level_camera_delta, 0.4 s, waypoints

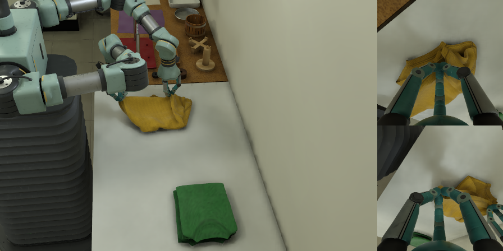R -212 1096 1233, 6 100 -3, 91 -4 41, 0, tips 0 -7 148, 7 5 148, -8 1 147. L -7 1142 1331, 8 100 -4, 99 -7 15, 0, tips 0 7 148, 3 -3 146, -7 -5 148. Base. Camera 1995, 5 71 70, 100 -6 0

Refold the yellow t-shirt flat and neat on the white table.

R500500500500500500516t500519489i476485483m522491485 L522486492500500502517t500481489i481512485m523514483 B500500500
